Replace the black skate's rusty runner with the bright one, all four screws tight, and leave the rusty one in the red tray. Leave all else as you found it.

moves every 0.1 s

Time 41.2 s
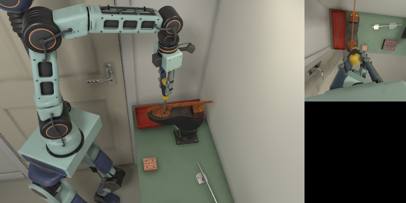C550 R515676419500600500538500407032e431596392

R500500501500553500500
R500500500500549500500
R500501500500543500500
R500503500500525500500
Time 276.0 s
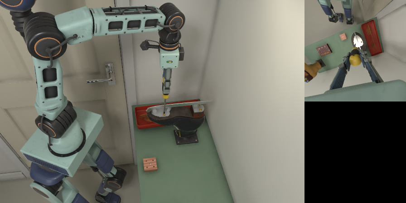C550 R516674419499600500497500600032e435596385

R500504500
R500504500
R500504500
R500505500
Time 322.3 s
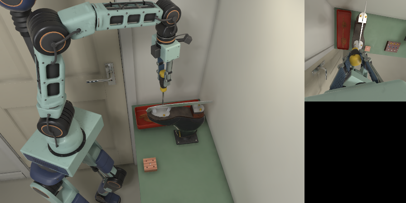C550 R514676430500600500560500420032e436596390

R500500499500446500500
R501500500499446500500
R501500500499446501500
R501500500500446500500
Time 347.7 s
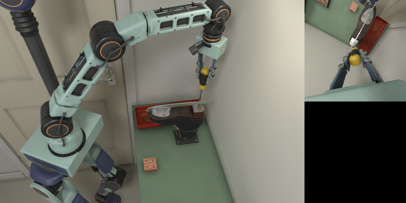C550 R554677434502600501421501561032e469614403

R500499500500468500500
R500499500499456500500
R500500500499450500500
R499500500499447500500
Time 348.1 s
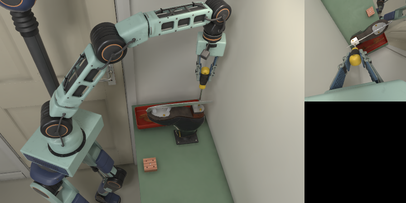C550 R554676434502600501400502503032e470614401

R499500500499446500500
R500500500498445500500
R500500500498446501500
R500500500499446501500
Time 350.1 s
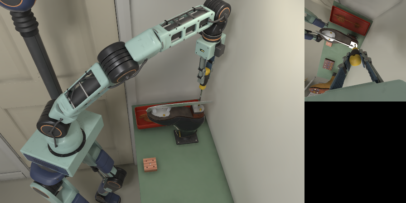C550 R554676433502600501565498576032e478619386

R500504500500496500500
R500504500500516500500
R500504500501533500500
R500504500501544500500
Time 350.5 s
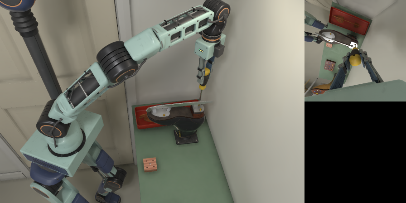C550 R554677433503600501578497563032e477618387

R500504500501553500500
R500504500501556500500
R500504500501555500500
R500504500501557500500
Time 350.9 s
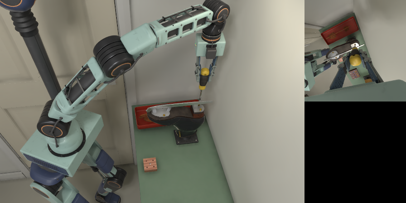C550 R554677433503600500599497488032e475616390

R500503500501556500500e498498506
R501503501501556500500
R501503500501556500500
R500503500501557500500
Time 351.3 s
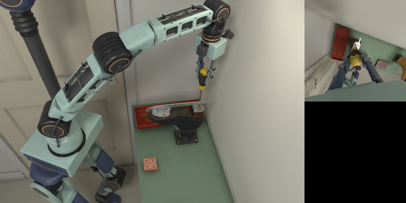C550 R554677433502600500558499419032e474615393

R500503500501556500500
R500503500501556500500
R500503501501557500500
R500503501501557500500
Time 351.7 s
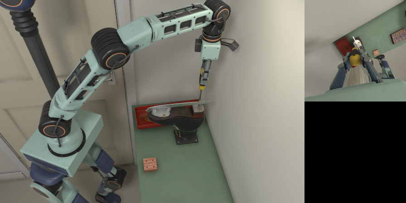C550 R554677433502600500479501402032e472614396

R501503501501556500500
R501503500501556500500
R501502500501556500500
R500502500501556500500
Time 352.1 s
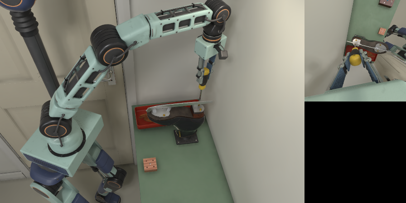C550 R554677434501600501414502450032e471614400

R501502500501556500500
R501502500501556500500
R501502500501555500500
R500502500501549500500e498499503
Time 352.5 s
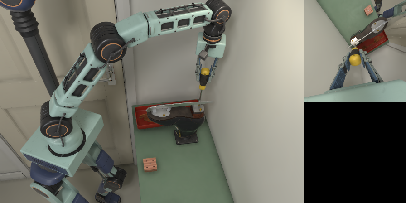C550 R554677433501600501404501529032e470614403

R500502500500541500500
R500502500500525500500
hold
R500502500500502500500
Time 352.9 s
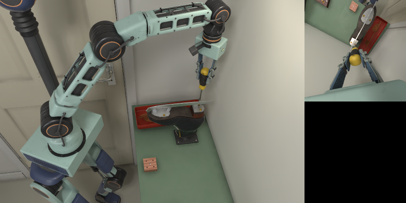C550 R554677434502600501422501562032e469613403

hold
hold
R500500500500500500500
R500498500500497500500
R500497501499483500500
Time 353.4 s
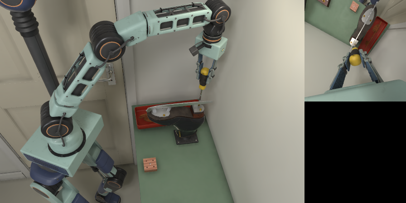C550 R554677434502600501418501558032e469613403

R500498501499468500500
R500500500499457500500
R500500499499450500500
R499500500499446501500
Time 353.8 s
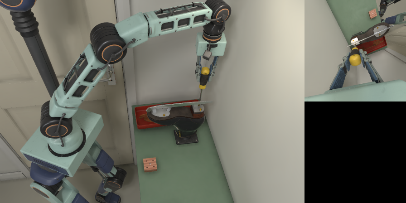C550 R554677434502600500400502493032e470614401

R499500500499446501500
R500500500499446500500
R500500500499446500500
R500500500499446500500
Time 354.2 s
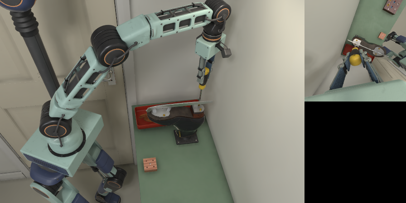C550 R554677434501600500438501422032e471614399

R500500500498445500500
R499500499498446500500
R499500499499445501500
R500500499499445501500e505502490
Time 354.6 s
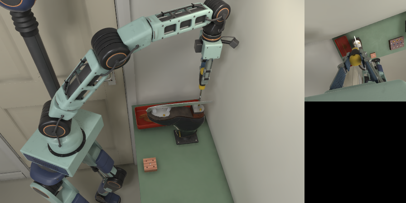C550 R554677433502600500516500401032e473615396

R501500500499446500500
R500500500499446500500
R500500500498447500500
R501500500498446500500
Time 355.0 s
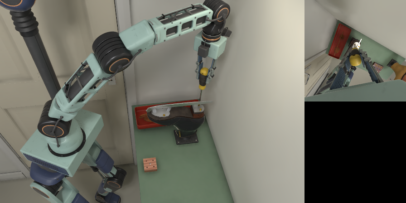C550 R554677433503600500584498445032e474615392

R501500500499445501500
R500500500499446501500
R500500500499445500500
R500500500499446500500e505505490
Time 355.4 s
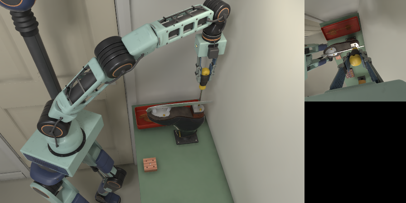C550 R554677433503600500597497524032e476616389

R501500500499447500500
R501500500499452500500
R500501501499460500500
R500503501499477500500
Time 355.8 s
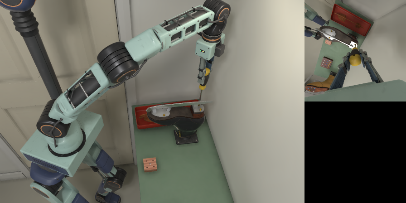C550 R554677433502600501562498578032e478619386

R500504500500496500500
R500504500501516500500
R500504500501533500500
R501504500501545500500
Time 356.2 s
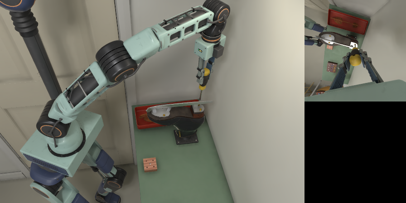C550 R554677433503600501583497556032e477618387

R500504500501552500500
R500504500501555500500
R500504500501557500500
R500503500501556500500
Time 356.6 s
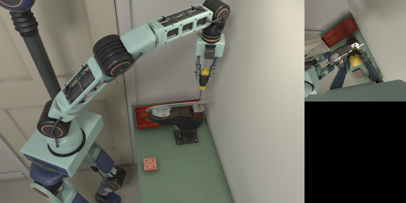C550 R554677433503600500597498478032e475616390

R500503500501555500500e498498505
R500503500501556500500
R500503500501556500500
R500503500501556500500
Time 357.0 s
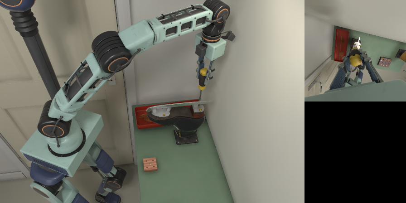C550 R554677433502600500549499413032e474615393

R500503501501555500500
R501503501501555500500
R501503501501556500500
R501503500501556500500
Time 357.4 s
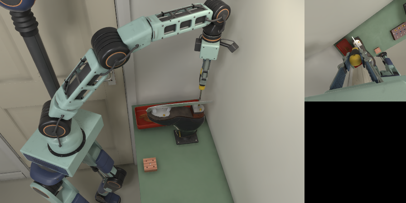C550 R554677434502600500470500405032e472614396

R500503500501557500500
R500503500501557500500
R500502500501556500500
R501502500501556500500
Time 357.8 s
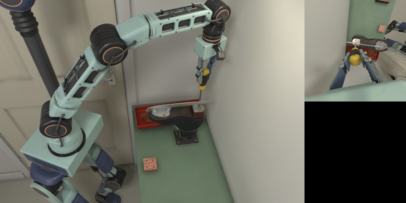C550 R554677434502600501409502459032e471614399

R501502500501556500500
R501502500501556500500
R500502500501555500500
R500502500501550500500
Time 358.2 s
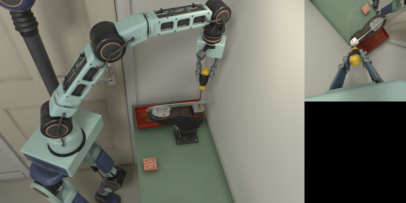C550 R554677434502600501407501537032e470613402

R500502500501541500500
R500502500500525500500
hold
hold
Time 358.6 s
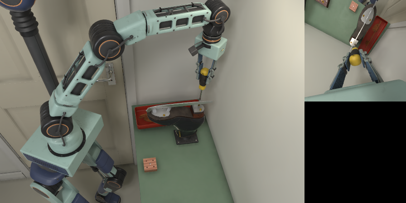C550 R554678434502600501422501563032e469613404

R501502500
hold
hold
R500500500500500500500
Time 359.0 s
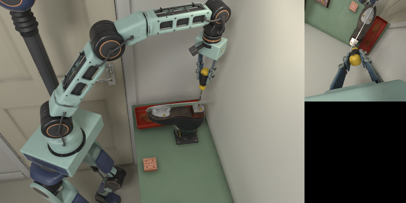C550 R554678434502600501422501562032e469613404

R500498500500497500500
R500497500500483500500
R500498500499468500500
R500500500499457500500e504501492
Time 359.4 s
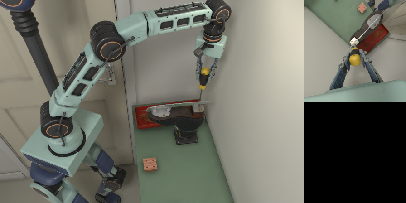C550 R554677434502600501406501533032e470613403

R499501501499449500500
R499500499499446500500
R499499500499445500500
R500500500499446500500
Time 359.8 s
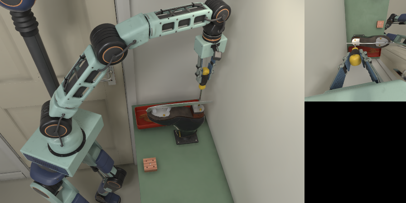C550 R554677434502600501412502453032e471614400

R500500500498446500500
R500500500498447500500
R500500500498445501500
R500500499499445501500
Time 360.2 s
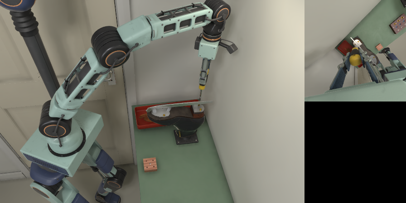C550 R554677434501600499475500403032e472614397

R500500499499446501500
R499500499499446500500
R500500500499446500500e503502490
R500500500498446500500
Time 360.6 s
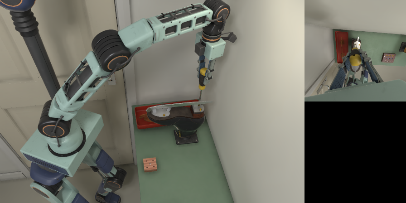C550 R554677433502600500554499416032e473615394

R501500500498445500500
R500500500499446501500
R500500499499445501500
R501500500499446500500
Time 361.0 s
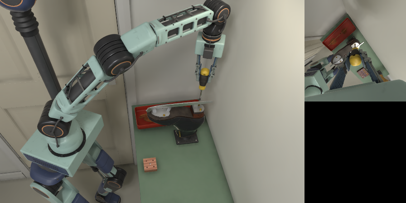C550 R554677433502600500599498484032e475616391

R501500500499446500500
R501500500498446500500
R500500501498446500500
R500500500499453500500e506505491
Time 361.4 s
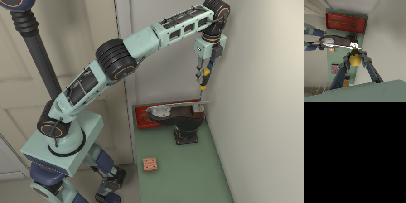C550 R554677433503600500580498560032e477617388

R500501500499461500500
R501503500500478501500
R501505500500495500500
R500504500500516500500
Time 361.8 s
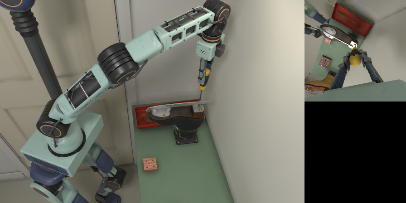C550 R554677433503600501564498577032e478619386

R500504500501533500500
R500504500501545500500
R500504500501552500500
R500504500501555500500
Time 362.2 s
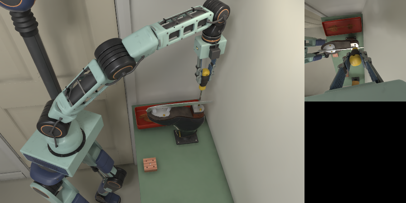C550 R554677433503600501598497519032e476617388

R500504501501556500500
R500503501501556500500
R500503501501556500500
R500503500501555500500
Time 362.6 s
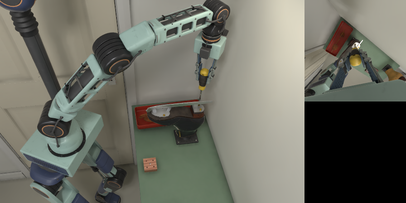C550 R554677433502600500580498440032e474616392

R500503500501557500500
R500503501501555500500
R500503501501555500500
R500503501501556500500e498499505
